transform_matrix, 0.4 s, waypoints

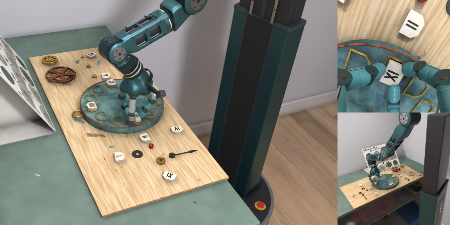R 461 -45 54, 1 0 -100, 92 -39 1, 27, tips 0 -21 152, 19 11 152, -19 11 152. Base. Camera 1219 749 889, -61 -53 -60, -70 71 9
matrix: 0.389 0.921 0.006 0.461 0.921 -0.389 -0.003 -0.045 0.000 0.007 -1.000 0.054; gripper: 0.027; thumb: 0.000 -0.021 0.152; index: 0.019 0.011 0.152; middle: -0.019 0.011 0.152
base: 0.000 0.000 0.000

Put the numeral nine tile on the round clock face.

matrix: 0.389 0.921 0.006 0.461 0.921 -0.389 -0.003 -0.045 0.000 0.007 -1.000 0.048; gripper: 0.012; thumb: 0.000 -0.019 0.151; index: 0.017 0.009 0.152; middle: -0.017 0.009 0.151
